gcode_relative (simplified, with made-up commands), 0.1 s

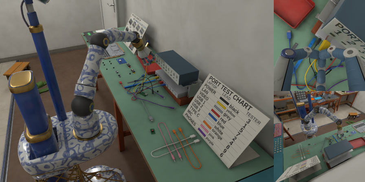R 595 385 976, 49 9 -87, 13 -99 -3, 0, tips 0 -7 133, 7 3 130, -4 8 134. Base. Camera 26 -916 1722, 27 77 -57, 94 -35 -3

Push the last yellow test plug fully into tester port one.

G91 G1 X0.0 Y0.0 Z0.0 A0.0 B0.0 C0.0 S5.6
